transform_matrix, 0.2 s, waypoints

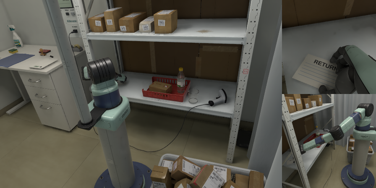R 727 359 501, 34 32 -88, 69 -73 0, 40, tips 16 9 117, 15 85 118, 6 44 65, -10 41 58, -21 39 53. Camera -749 -616 1396, 76 40 -52, 41 -91 -10
matrix: 0.642 0.688 0.337 0.727 0.608 -0.725 0.323 0.359 0.467 -0.002 -0.884 0.501; gripper: 0.040; thumb: 0.016 0.009 0.117; index: 0.015 0.085 0.118; middle: 0.006 0.044 0.065; ring: -0.010 0.041 0.058; little: -0.021 0.039 0.053

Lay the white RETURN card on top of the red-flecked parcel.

matrix: 0.644 0.686 0.338 0.727 0.608 -0.727 0.319 0.359 0.465 0.000 -0.885 0.533; gripper: 0.025; thumb: 0.015 0.016 0.116; index: 0.016 0.078 0.118; middle: 0.006 0.045 0.063; ring: -0.011 0.042 0.056; little: -0.021 0.040 0.052
